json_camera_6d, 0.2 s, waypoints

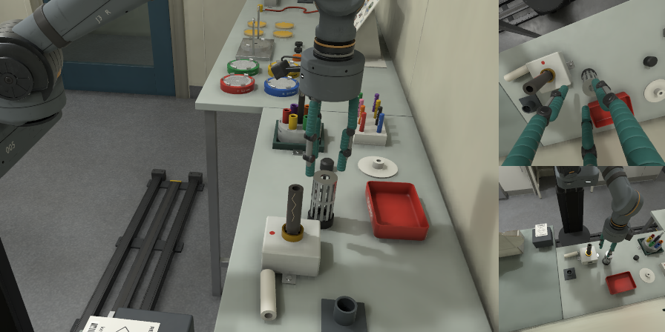R 131 -9 858, -1 84 54, -29 -52 80, 54. Base. Camera 613, 1 -84 -54
{"arm": {"position": [0.131, -0.009, 0.858], "rotation": [-0.957, 0.151, -0.246, -0.289, -0.519, 0.804], "gripper": 0.054}, "base": [0.000, 0.000, 0.000]}

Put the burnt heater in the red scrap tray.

{"arm": {"position": [0.103, 0.001, 0.812], "rotation": [-1.000, -0.011, -0.011, -0.004, -0.541, 0.841], "gripper": 0.051}, "base": [0.000, 0.000, 0.000]}
